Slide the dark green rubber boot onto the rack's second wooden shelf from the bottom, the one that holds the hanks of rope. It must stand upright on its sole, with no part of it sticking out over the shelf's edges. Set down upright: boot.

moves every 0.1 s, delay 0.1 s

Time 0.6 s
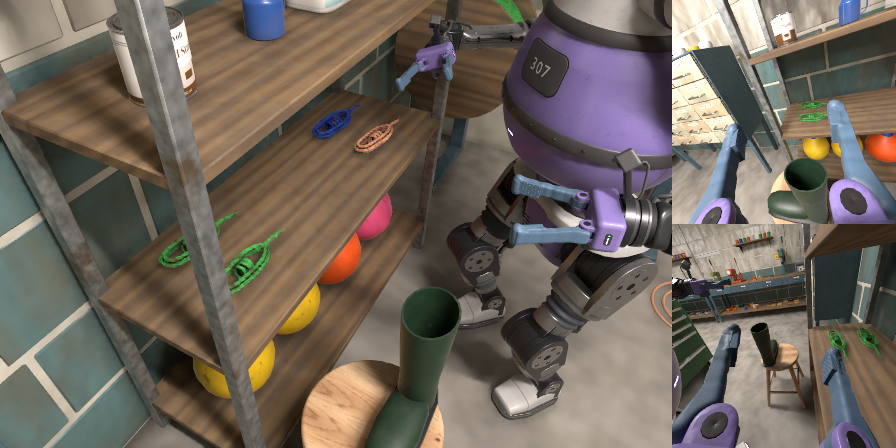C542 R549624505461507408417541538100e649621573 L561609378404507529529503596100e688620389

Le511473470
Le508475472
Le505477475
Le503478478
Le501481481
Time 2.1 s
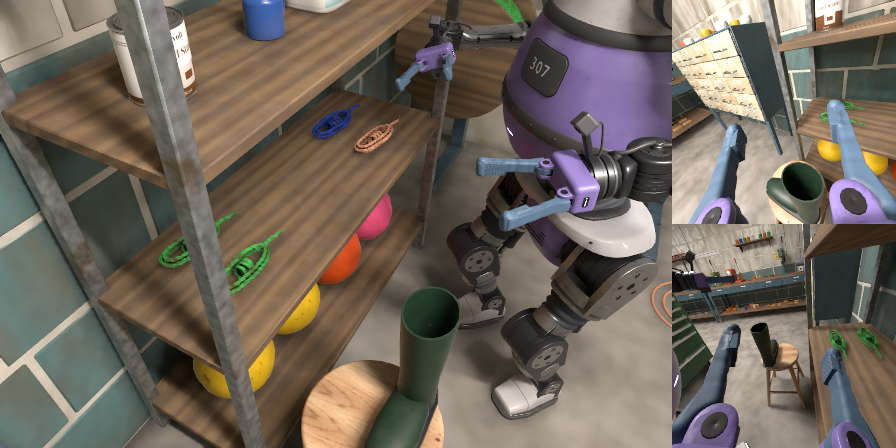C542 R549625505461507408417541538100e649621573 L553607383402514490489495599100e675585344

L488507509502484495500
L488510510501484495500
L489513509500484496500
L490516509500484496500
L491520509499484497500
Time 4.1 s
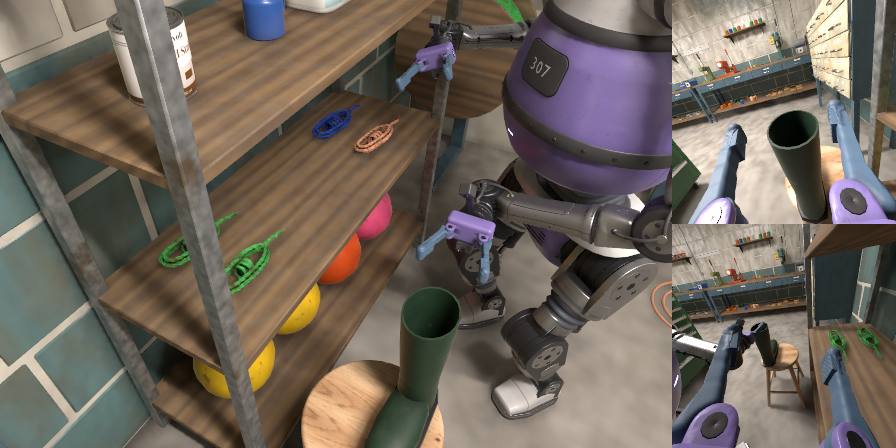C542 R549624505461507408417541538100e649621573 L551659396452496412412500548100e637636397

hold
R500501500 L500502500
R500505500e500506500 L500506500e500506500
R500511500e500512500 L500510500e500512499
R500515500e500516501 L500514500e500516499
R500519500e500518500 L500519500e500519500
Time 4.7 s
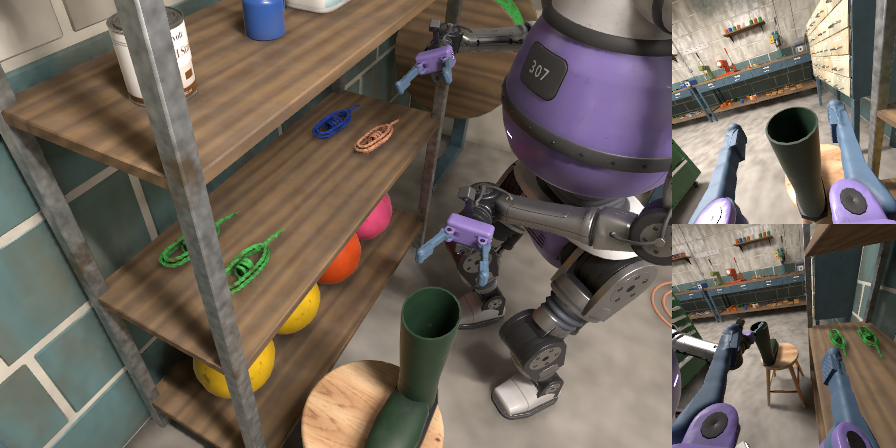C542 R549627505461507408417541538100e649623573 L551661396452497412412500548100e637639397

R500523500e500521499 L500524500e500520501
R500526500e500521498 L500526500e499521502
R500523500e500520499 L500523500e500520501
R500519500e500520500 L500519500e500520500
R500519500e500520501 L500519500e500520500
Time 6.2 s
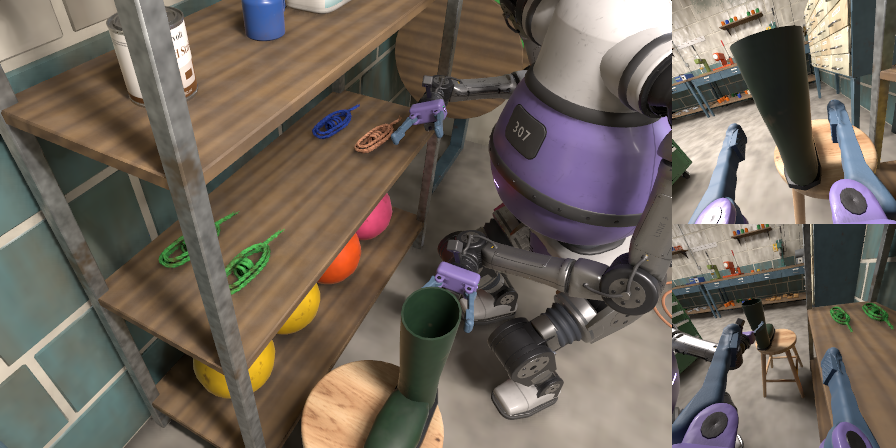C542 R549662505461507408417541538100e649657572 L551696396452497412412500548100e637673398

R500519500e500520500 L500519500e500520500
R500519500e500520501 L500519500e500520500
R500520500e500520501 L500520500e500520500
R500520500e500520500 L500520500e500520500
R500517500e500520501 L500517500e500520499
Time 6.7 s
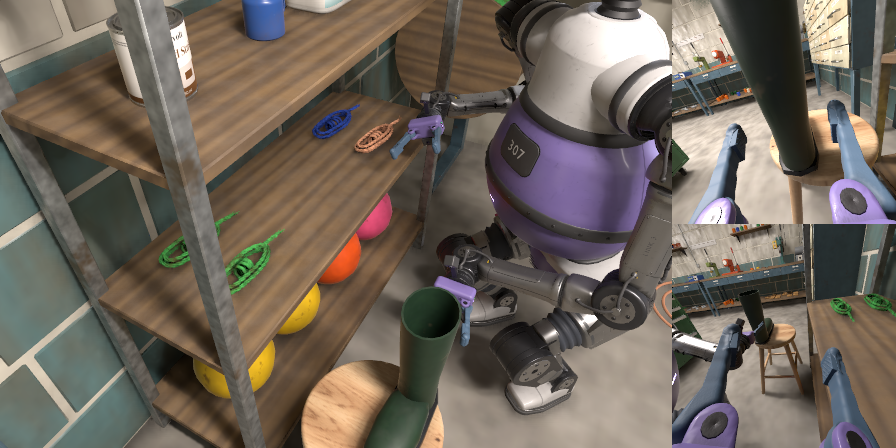C542 R549673505461507408417541538100e649668572 L551707396452497412412500548100e637684398

R500512500e500518502 L500512500e501518498
R500507500e500511501 L500507500e501511498
hold
hold
hold
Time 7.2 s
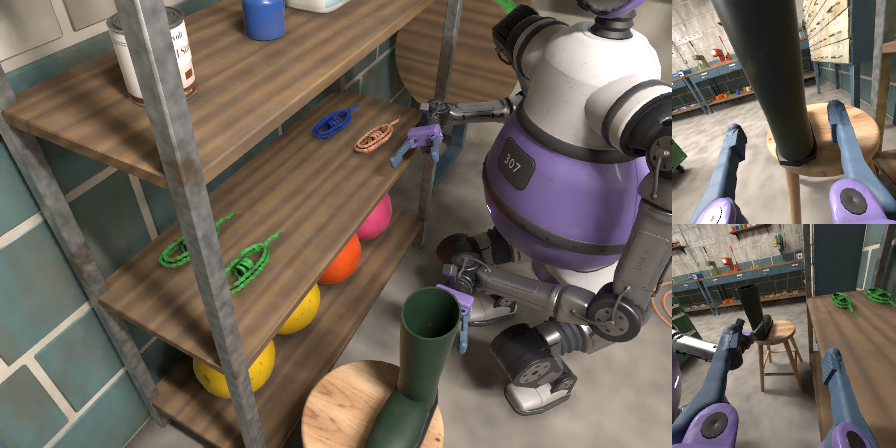C542 R549679505461507408417540538100e649675573 L551713396452497412412500548100e637691397

R500501500 L500501500
hold
L499501498
L497504492
L493506484500501500500
L488508474500502500500
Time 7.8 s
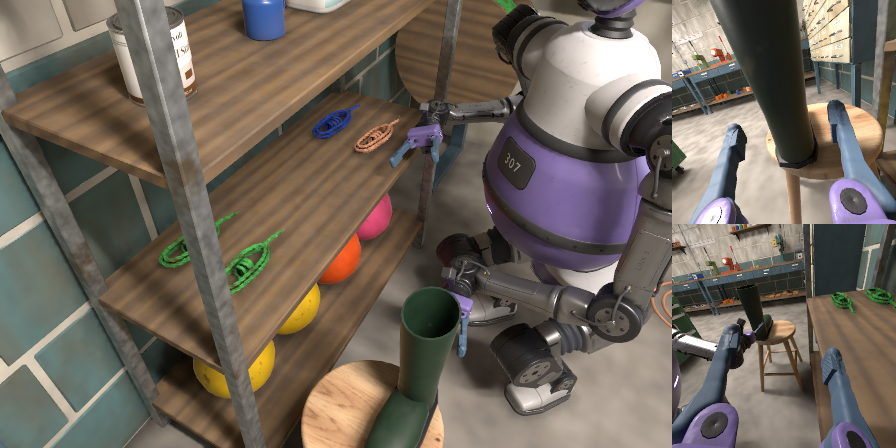C542 R549679505461507408417541538100e649675573 L550714394452497412412500548100e637691397

L483509467500502500500
L481507464
L481504467
L485502474
L489502481
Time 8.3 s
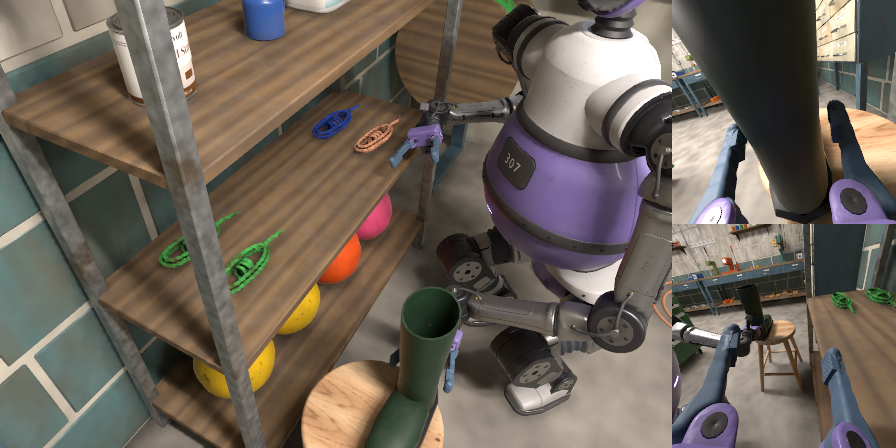C542 R549679505461507408417541538100e649675573 L540718376450496413413500550100e633689389

L492502487
L495501491
L497500495
hold
hold
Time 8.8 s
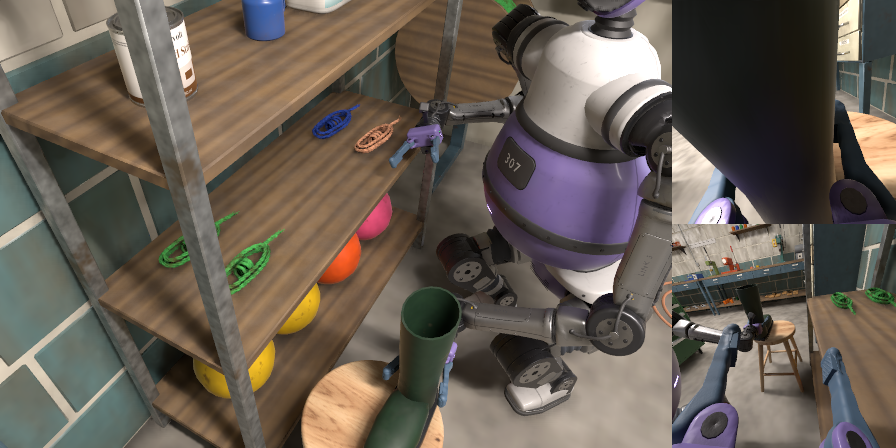C542 R549679505461507408417541538100e649675573 L537718371450497413413500550100e631687387

L501500500500500500460
L501500500500500500460
L500500500500500500460
L500501500500500500490
L500501500500500500490
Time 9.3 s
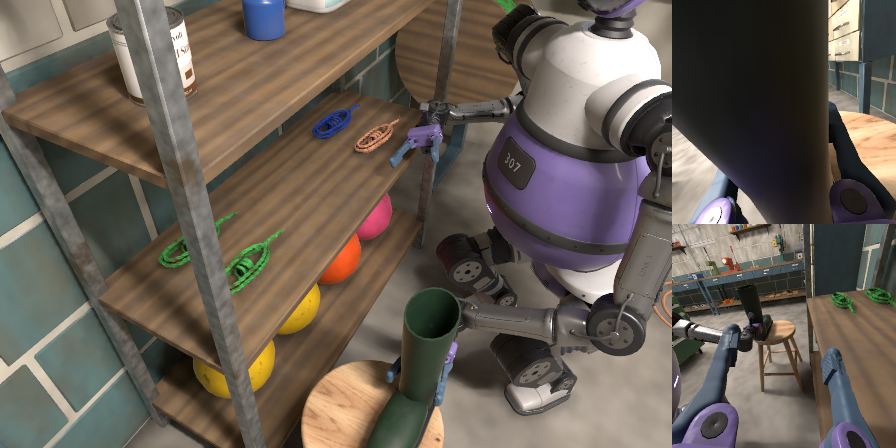C542 R549679505461507408417541538100e649675573 L537718370450496413413500550081e631687387

L500501500500500500490
L500498500500500500490
L500492500500501500490
L500482500500500500490
L499470502500500501490
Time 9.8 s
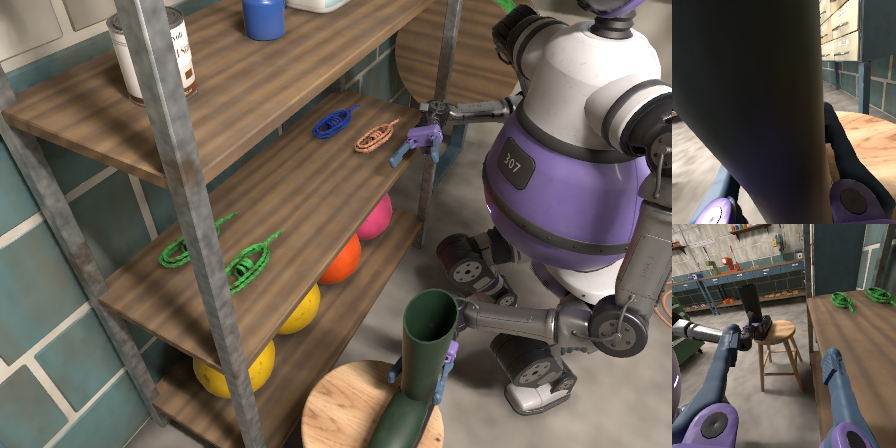C542 R549679505461507408417541538100e649675573 L537716370449497414414501551077e631687386

L499463504500500501490
L500461505500500501490
L500465506499500500490
L500475505499500500490
L500484503499500501490
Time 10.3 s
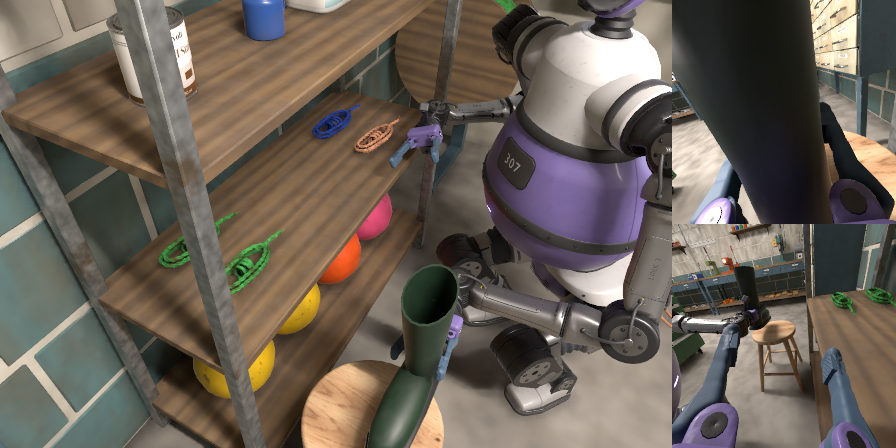C542 R549679505461507408417541538100e649675573 L537698373450497414414501550073e634686382

L500492501
Le497499497
hold
hold
L498493506500501501500
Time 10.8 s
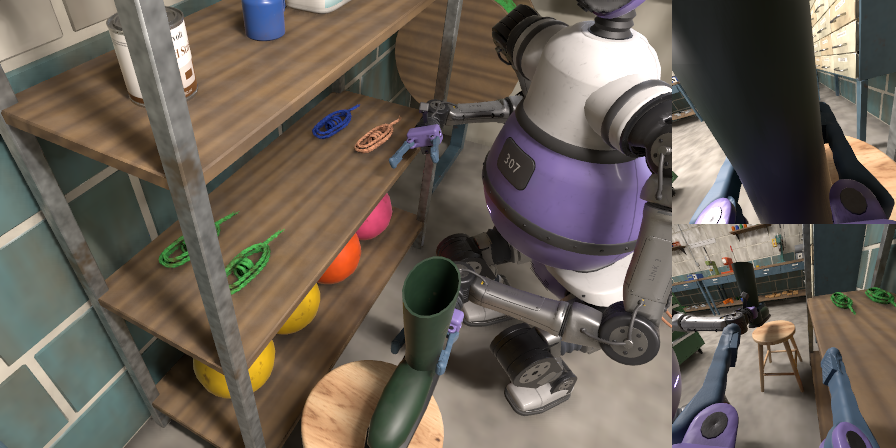C542 R549679505461507408417541538100e649675573 L537696373450497414414500550072e633686381

L495488513500503501500
L492481521500506501500
L490476528499509501500
L487470535499513502500
L486467539499516503500
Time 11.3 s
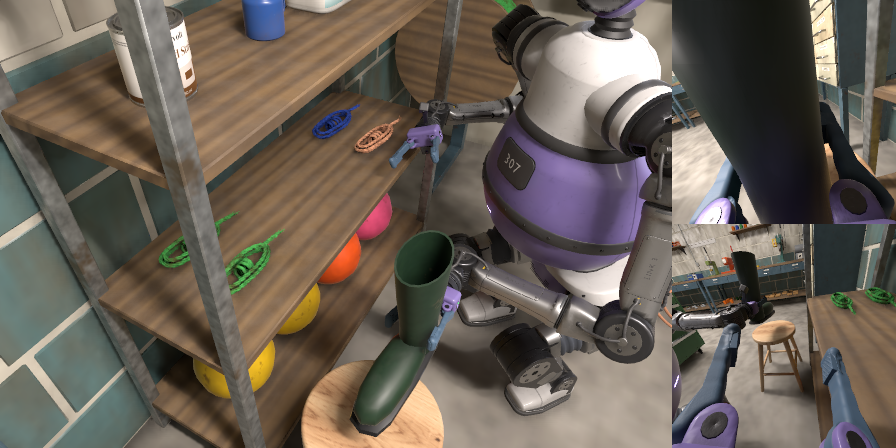C542 R549679505461507408417541538100e649675573 L533687384440496420420500560072e632686382

L486468541499517503500
L485470541499518502500
L486473540500518502500e489495496
L487477540500518503500e489495495
L487481540499518503500e490496496
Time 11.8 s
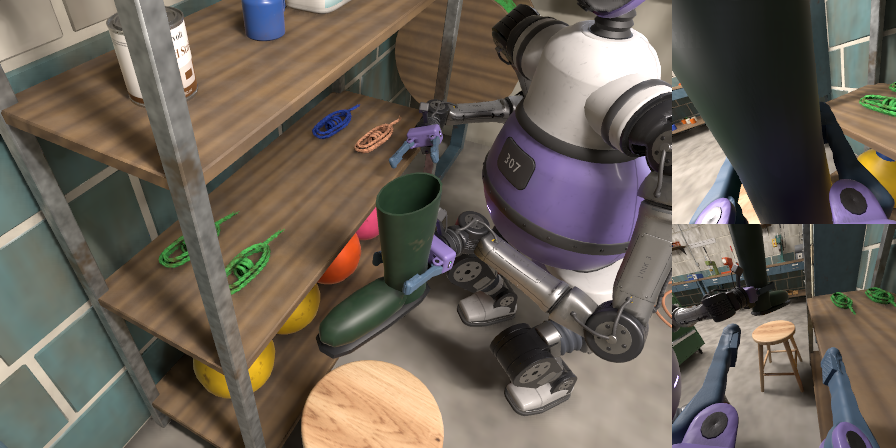C542 R549679505461507408417541538100e649675573 L525671407417493444444497583072e627684381

L488484540499518503500e490496497
L489486540500518503500
L489490541500519502500
L490493542499519502500
L490495542499518503500
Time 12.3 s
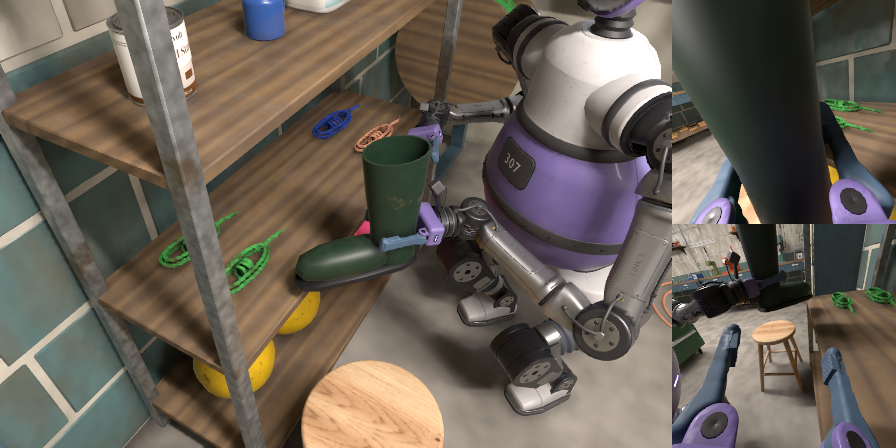C542 R549679505461507408417541538100e649675573 L519664430404488476477496597072e621682380

L488498541500518502500
L485499541500518502500
L483500541500519502500
L480500540500519502500e476491503
L477500540500518502500e473490506
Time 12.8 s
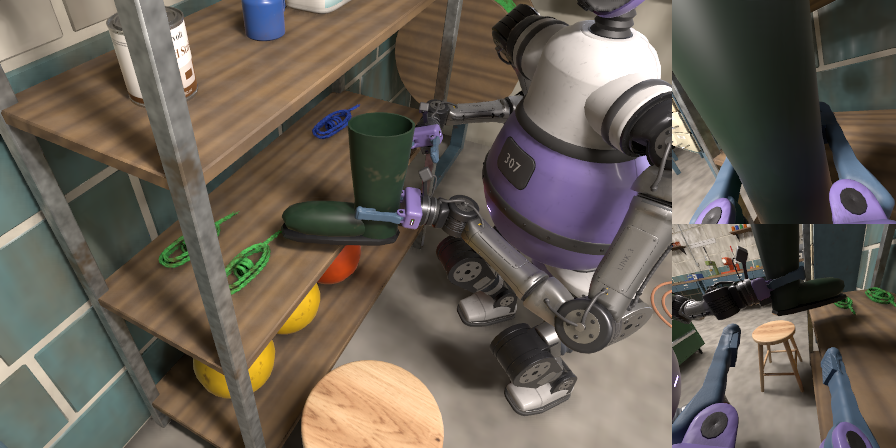C542 R549679505461507408417541538100e649675573 L511664452402484511512496599072e613680381

L475500541500518502500e472490511
L473501542499518502500e471490516
L470501543499517502500e470489521
L468501544500516501500e468487526
L468501543500515501500e465482529
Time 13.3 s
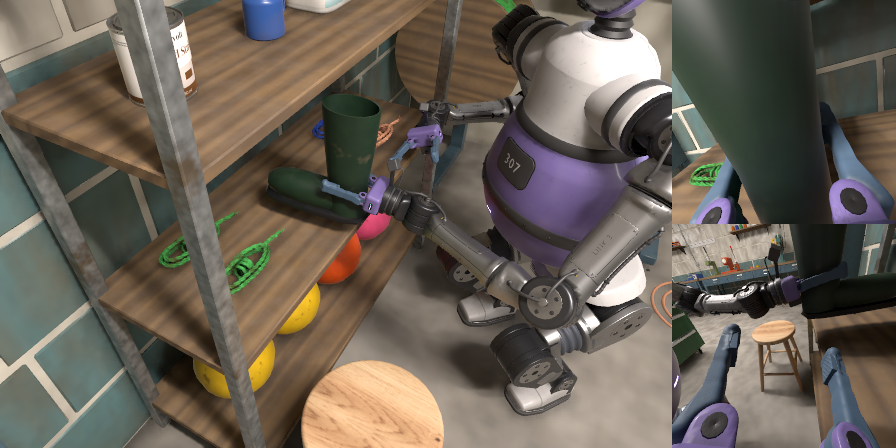C542 R549679505461507408417541538100e649675573 L496665476412480544545499589072e597674389

L468505541500511500500e464477533
L468511538500507500500
L475518530
L483521519
L490519509500500499500
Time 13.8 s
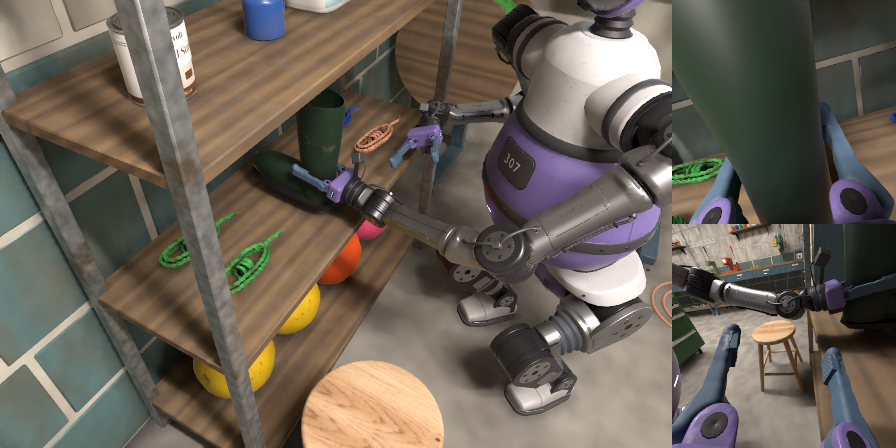C542 R549679505461507408417541538100e649675573 L481672497421479557558500581072e579663408

L495515503
L498512500
L500509500
L500504500
hold
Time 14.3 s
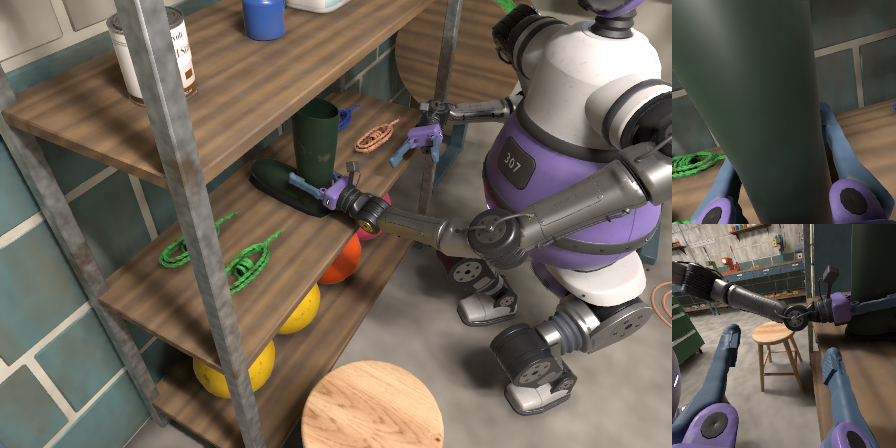C542 R549679505461507408417540538100e649675573 L479679498421479557558500581072e578661416

L500504499501500500500
hold
hold
L501505499501500500527
hold
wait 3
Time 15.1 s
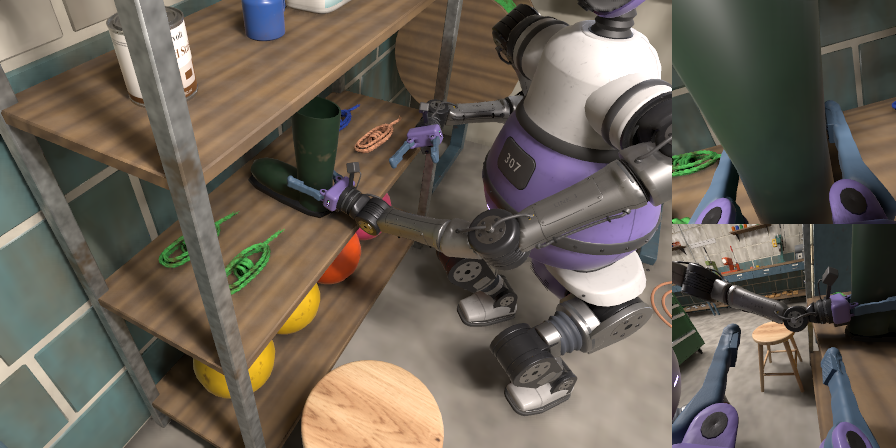C542 R549679505461507408417541538100e649675573 L479680498421480557559500581098e578661416

hold
hold
L505500496
L511500492
L517501487
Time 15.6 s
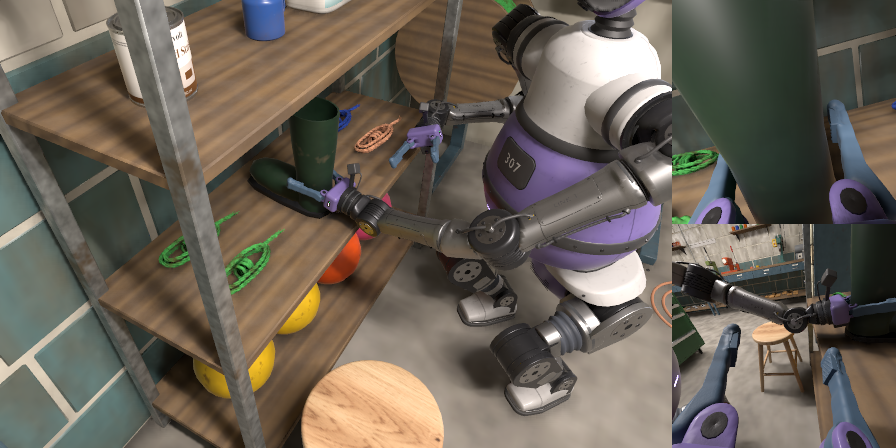C542 R549679505461507408417541538100e649675573 L480680497421479557559499581099e578661415

L523500484
L531499479
L536497475
L539495475
L541493476
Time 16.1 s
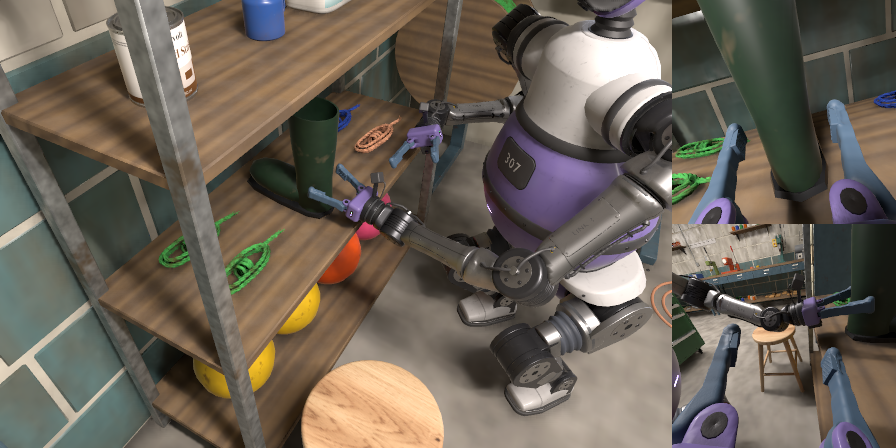C542 R549679505461507408417541538100e649675573 L495679487420479557558499581099e589670396

L540491477
L538491478
L532492482
L526494486
L519496490
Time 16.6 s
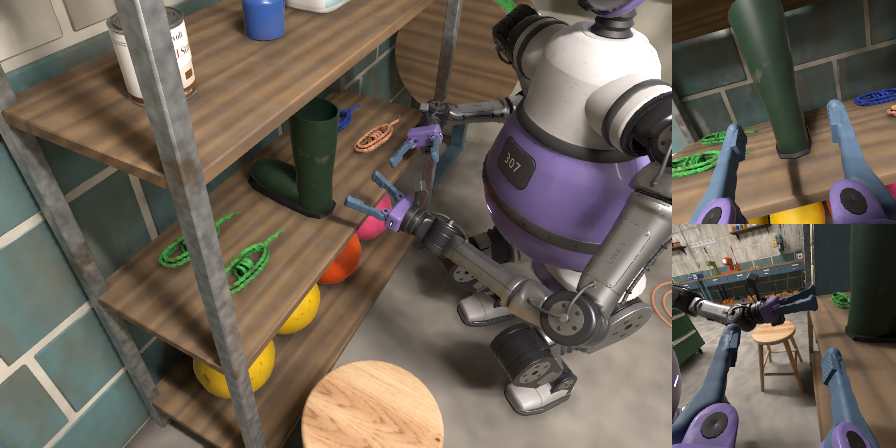C542 R549679505461507408417541538100e649675573 L516675475420479557558499581099e606675379

L512497494
L506498497
hold
hold
hold
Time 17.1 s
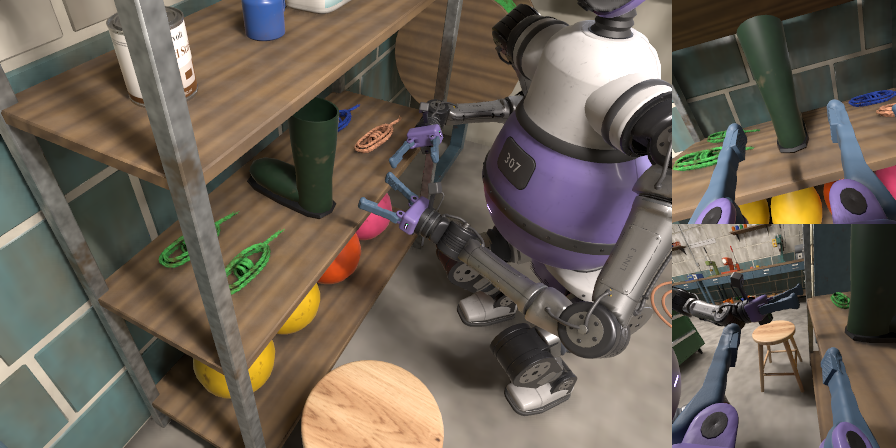C542 R549679505461507408417541538100e649675573 L522673471421479557558499581099e611675374

hold
hold
hold
hold
hold
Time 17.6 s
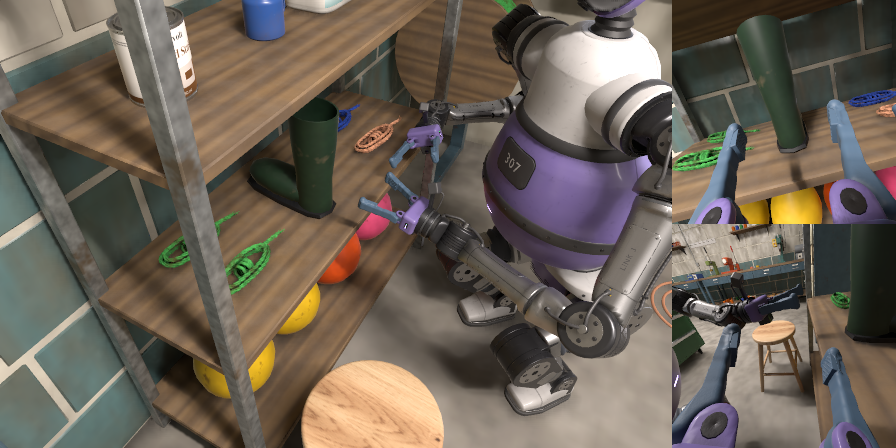C542 R549679505461507408417541538100e649675573 L522673471421479557558499581099e611675374

hold
hold
hold
hold
hold
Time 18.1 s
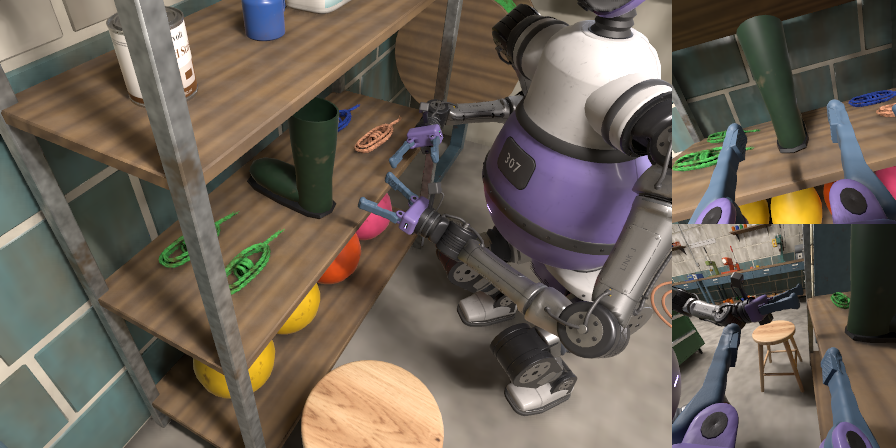C542 R549679505461507408417541538100e649675573 L522673471421479557558499581099e611675374

done
